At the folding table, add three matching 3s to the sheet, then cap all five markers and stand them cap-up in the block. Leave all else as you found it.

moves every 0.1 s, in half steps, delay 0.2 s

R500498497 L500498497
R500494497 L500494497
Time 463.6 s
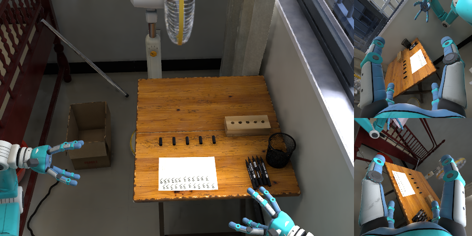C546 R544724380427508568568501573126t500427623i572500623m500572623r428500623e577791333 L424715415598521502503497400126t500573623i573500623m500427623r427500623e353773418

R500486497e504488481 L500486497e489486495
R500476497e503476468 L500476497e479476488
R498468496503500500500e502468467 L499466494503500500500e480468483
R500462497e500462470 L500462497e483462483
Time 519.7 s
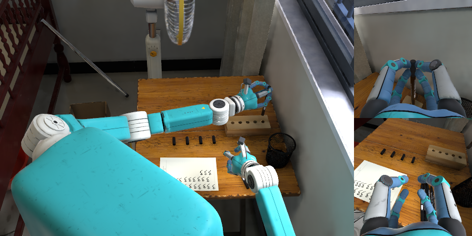C546 R544746439480556580585551485030t500479623i522500623m500522623r478500623e567735328 L580722493587502549536430439012t500513622i513500622m500487621r487500621e463714448

R524516480483526463500 Li469502477m501529479r529502478e507496493
R522514484483522468500 Li469502477m501529479r529502478
R515508489488518476500 Li469502477m501529479r529502478
R507504493 L498496499499500502500i469502477m501529479r529502478
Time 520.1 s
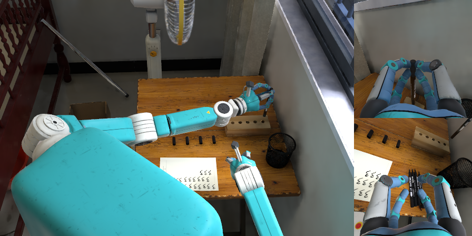C546 R550750435510566575590526465030t500479623i522500623m500522623r478500623e564737329 L582725494587501549536431438012t500513622i513500622m500487621r487500621e468713443

R502500497498502496500 Li469502477m501529479r529502478
Li469502477m501529479r529502478
Li469502477m501529479r529502478
Li469502477m501529479r529502478
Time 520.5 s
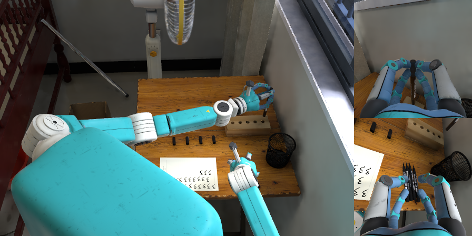C546 R552751434520567571590517459030t500479623i522500623m500522623r478500623e563738331 L582725494587502549537431438012t500513622i513500622m500487621r487500621e468713444

Li469502477m501529479r529502478
Li469502477m501529479r529502478
L498494499i469502477m501529479r529502478
Li469502477m501529479r529502478
Li469502477m501529479r529502478
Li469502477m501529479r529502478
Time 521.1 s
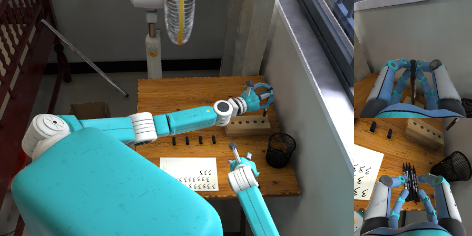C546 R552751434519567571590517459030t500479623i522500623m500522623r478500623e563738331 L582724494587502549537431438012t500513622i513500622m500487621r487500621e468713444

Li469502477m501529479r529502478
R499496502497502500500 L495500506500500497500i469502477m501529479r529502478
R499496504490502503500 L490508520494500495500i469502477m501529479r529502478
R500498510481500506500 L492520521i469502477m501529479r529502478
R501498513475500507500 L497522510i469502477m501529479r529502478
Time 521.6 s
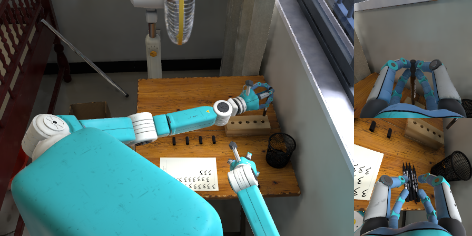C546 R552751435520569570589517458030t500479623i522500623m500522623r478500623e563737331 L581725495587501549536430439012t500513622i513500622m500487621r487500621e468713443

R502498511475500507500 L500522500498500499500i469502477m501529479r529502478
R500498510475500507500 L500522497i469502477m501529479r529502478
R500498510477500508500 L500528493i469502477m501529479r529502478
R499498509481500506500 L500528493i469502477m501529479r529502478e539470467
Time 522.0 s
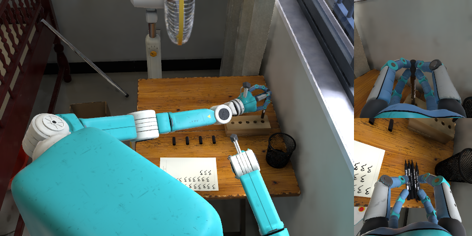C546 R552752437516581557589513456030t500479623i522500623m500522623r478500623e563733340 L580730498587502549535428440012t500513622i513500622m500487621r487500621e470709444

R499498504488500503500 L498512499i469502477m501529479r529502478e535472469
L496506502i469503476m501529479r529503478
Li469503476m501529479r529503478
R500496500 Li469503476m501529479r529503478
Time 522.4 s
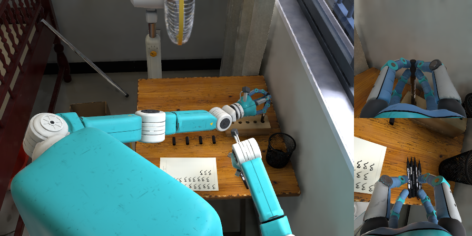C546 R552752438513588546588511454030t500479623i522500623m500522623r478500623e563729348 L581733498587500549534428439012t500513622i513500622m500487621r487500621e476704439

Li469503476m501529479r529503478
Li469503476m501529479r529503478
L498506499i469503476m501529479r529503478e495508504
L500494497i469503476m501529479r529503478e470528525
Re504496501 L496476502i469503476m501529479r529503478e455538534
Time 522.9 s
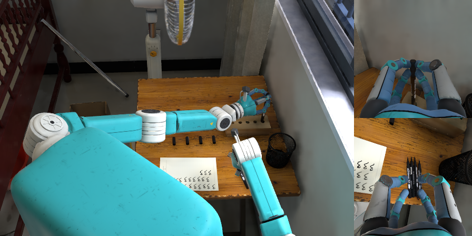C546 R552752438513588546588511454030t500479623i522500623m500522623r478500623e563729348 L581733498587501549534428440012t500513622i513500622m500487621r487500621e477703439

L494458505i469503476m501529479r529503478e462532525
L494448501i469503476m501529479r529503478e475526511
L496456499501500498500i469503476m501529479r529503478e483520503
L497474500i469503476m502529479r529503478
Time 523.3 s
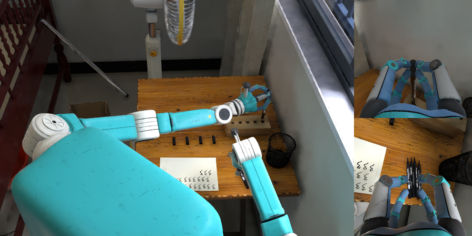C546 R552752438513588546588511454030t500479623i522500623m500522623r478500623e564729348 L581729498587502549535428441012t500513622i513500622m500487621r487500621e470709444

Li469503476m502529479r529503478
Li469503476m502529479r529503478
Li469503476m502529479r529503478
Li469503476m502529479r529503478
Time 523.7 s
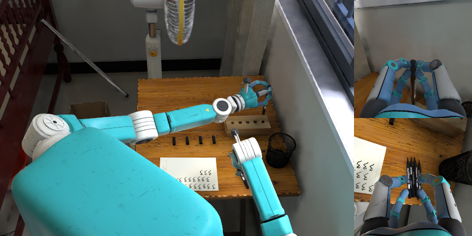C546 R552752438513588546588511454030t500479623i522500623m500522623r478500623e564729348 L581725498587501549535428440012t500513622i513500622m500487621r487500621e468711444

L498494499i469503476m502529479r529503478
Li469503476m502529479r529503478
R498496499e504506505 L497494498i469503476m502529479r529503478e494514505
Re504512508 Li469503476m502529479r529503478e491522513
Re506518509 Li469503476m502529479r529503478e490522520
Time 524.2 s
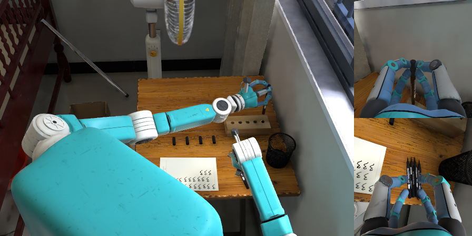C546 R552752438513588546588511454030t500479623i522500623m500522623r478500623e564729348 L581724498587501549535428440012t500513622i513500622m500487621r487500621e468712444

Re506518512 L501492498i469503476m502529479r529503478e491518523
Re506518512 Li469503476m502529479r529503478e491518523
Re506518512 Li469503476m502529479r529503478e491518523
Re505518511 Li469503476m502529479r529503478e492516521
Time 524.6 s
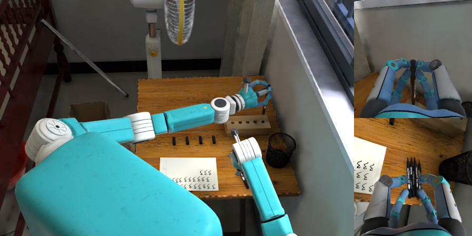C546 R552752438513588546588511454030t500479623i522500623m500522623r478500623e565732349 L581724498587501549535428440012t500513622i513500622m500487621r487500621e466716448

Re505516511 Li469503476m502529479r529503478e494514518
Re503512510 L498496499i469503476m502529479r529503478e495512514
R498498499 L498498496i469503476m502529479r529503478e496510509
Li469503476m502529479r529503478e498506506
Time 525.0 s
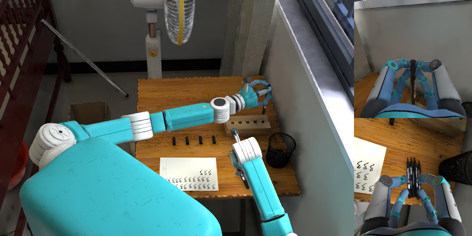C546 R552752438513588546588511454030t500479623i522500623m500522623r478500623e566736352 L581724498587502549535428441012t500513622i513500622m500487621r487500621e464720453

Li469503476m502529479r529503478
Li469503476m502529479r529503478
Li469503476m502529479r529503478
Li469503476m502528479r529503478
Li469503476m502528479r529503478
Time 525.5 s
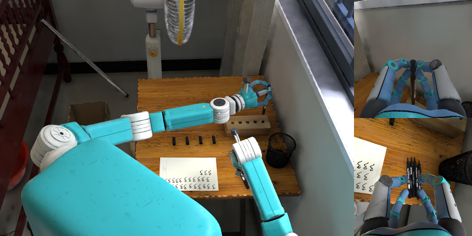C546 R552752438513588546588511454030t500479623i522500623m500522623r478500623e567738353 L580724498587501549535428440012t500513622i513500622m500487621r487500621e464721454

L501502496503500500500i469503476m502528479r529503478
L505512486507500500500i469503476m502528479r529503478
L507522483509500501500i469503476m502528479r529503478
L503532490i469503476m502528480r529503478
L498536499i469503476m502528480r529503478
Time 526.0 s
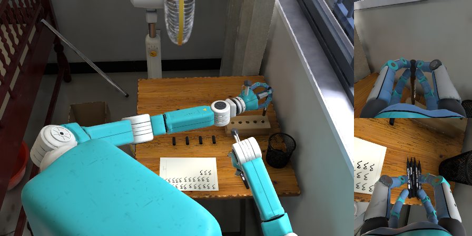C546 R552752438513588546588511454030t500479623i522500623m500522623r478500623e567738353 L581727496587500549535430438012t500513622i513500622m500487621r487500621e465722452

L498530499i469503476m502528480r529503478
L498524499i469503476m502528479r529503478
L498522499i469503476m502528480r529503478
L498518499i469503476m502528480r529503478
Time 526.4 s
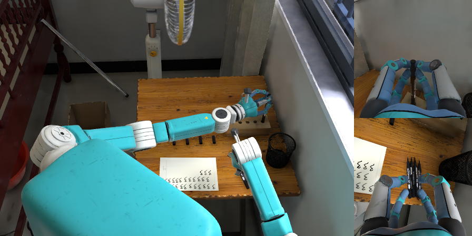C546 R552752438513588546588511454030t500479623i522500623m500522623r478500623e567738353 L582734495587500549535431437012t500513622i513500622m500487621r487500621e467726447

Li469503476m502528480r529503478
L498498499i469503476m502528480r529503478
Li469503476m502528480r529503478
Li469503476m502528480r529503478
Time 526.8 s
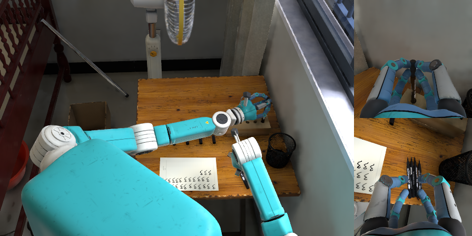C546 R552752438513588546588511454030t500479623i522500623m500522623r478500623e567738353 L582737495587500549535430437012t500513622i513500622m500487621r487500621e468727445

L498502499i469503476m502528480r529503478
L498512499i469503476m502528480r529503478
L500520497i469503476m502528480r529503478
L500524497i469503476m502528480r529503478
L500520497t500487493i481502489m501517491r518502490
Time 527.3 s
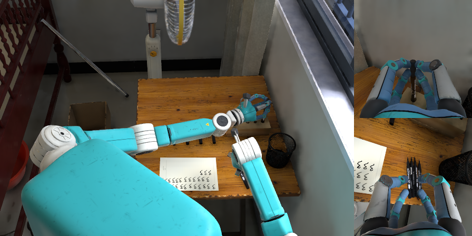C546 R552752438513588546588511454030t500479623i522500623m500522623r478500623e567738353 L582740495587500549535431437012t500513622i513500622m500487621r487500621e468726445

Lt500499499i498500499m500502499r502500499
Lt500501500i501500500m500499500r499500500
Lt500502500i502500500m500498500r498500500
Lt500503499i502500499m500497499r497500499
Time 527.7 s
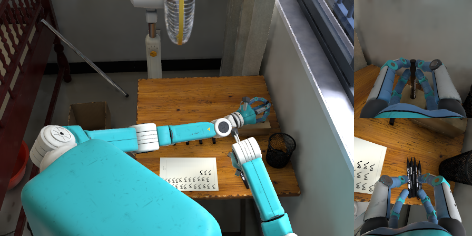C546 R552752438513588546588511454030t500479623i522500623m500522623r478500623e567738353 L582743495587499549535431437016t500515622i515500623m500486622r485500622e470725444

Lt500506500i506500500m500494500r494500500
Lt500507500i508500500m500492500r492500500
L498496499t500505501m500493501r493500501
Li503500500m500496501r497500501
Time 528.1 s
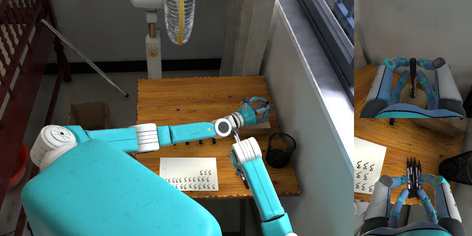C546 R552752438513588546588511454030t500479623i522500623m500522623r478500623e567738353 L582743495587499549535431437025t500520622i519500622m500481622r481500622e470725444

Li501500501m500499501r499500501
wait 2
L497496498
L492496494
L483496490
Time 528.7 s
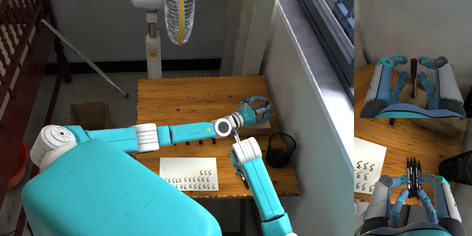C546 R552752438513588546588511454030t500479623i522500623m500522623r478500623e567738353 L582743495587499549535431437034t500524623i524500623m500476623r476500623e470725444

L471494486
R500500500497500500500 L462488485t500499500i498500500m500501500r501500500
R499504502492500501500 L459486485499500502500t500496499i493500498m500507498r506500498
R498510503485500504500 L460492483496500505500t500499500i499500500m500501500r501500500
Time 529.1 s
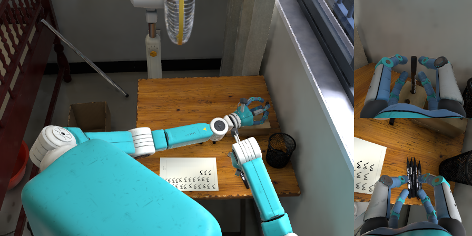C546 R552752438513588546588511454030t500479623i522500623m500522623r478500623e567738353 L578743493587500549535430437034t500524623i524500623m500476623r476500623e464732443

R498514503481500506500 L460496483494500508500t500496499i493500498m500506498r506500498
R499514504480500508500 L456498485486502512500t500500501i502500501m500498501r499500501e442478567
R499516504478500506500 L448502487478504521500m500498501e438450586
R498518506475500507500 L438506490473504527500e439432587
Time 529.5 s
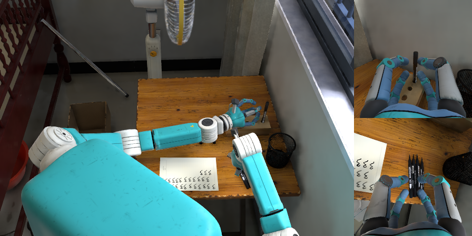C546 R552755439510592537588509453030t500479623i522500623m500522623r478500623e565736356 L570742490587504549538430439027t500521623i520500623m500480622r479500622e452737450

R498522506470500508500 L426508486467504533500t500501500e439412587
R498524506469500509500 L411510487459502539500e438396581
R498528506471500509500 L404510490455496542500
R496528505475500507500 L408508487456490540500
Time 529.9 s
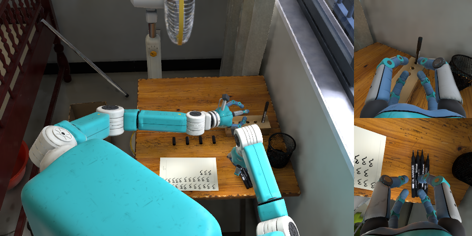C546 R552760440505598518588504452030t500479623i522500623m500522623r478500623e563731363 L556745488585530544550428453029t500521624i521500623m500478623r479500623e439723468

R499530502485500504500 L413508487456482537500
R497530500 L417508489457476535500
R491518496 L424506489461470533500
R482502494 L430506491462466532500
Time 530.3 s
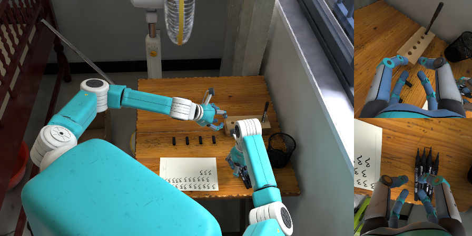C546 R551767441500600500588500452030t500479623i522500623m500522623r478500623e559727370 L534749485567566534574435481030t500522623i522500624m500478623r479500623e428706478

R480498493 L433506493465462531500
R484496495 L436506493469460529500
R497492498 L437506491469458529500
R510490503 L437506494469456529500
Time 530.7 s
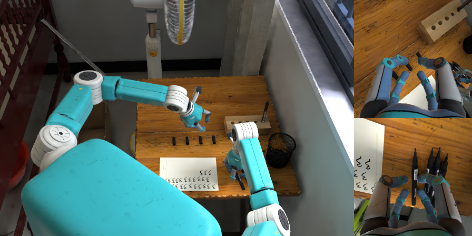C546 R548770440500600500588500452030t500479623i521500623m500522623r478500623e557729369 L517752483540588526588455518030t500522623i522500624m500478623r479500623e425701480

R515496503 L439508495472458529500
R512504501 L442508495473460527500
R503506500 L449506495475464524500
R497508498 L461504496481472519500
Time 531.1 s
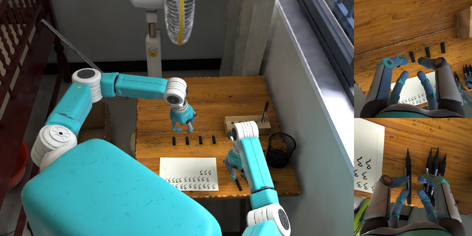C546 R549769440500600500588500452030t500479623i521500623m500522623r478500623e558728369 L503754481513598513583482554030t500522623i522500624m500478623r479500623e424699481

R492508497r500500501 L480502498490486510500
R492504497
R497488498 L498498499
R497462500 L498496499500500500500
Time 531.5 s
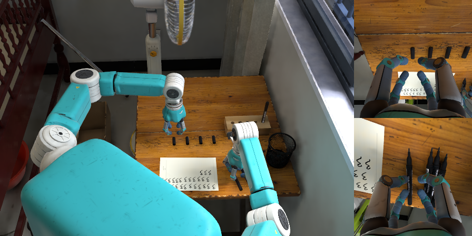C546 R549769440500600500588500452030t500479623i521500623m500522623r478500623e557729369 L494756480498600500571501571030t500522623i522500624m500478623r479500623e423699481

R496444505 L498496499
R496440509e513462519
R495444511e518454520
R495452511e514460518
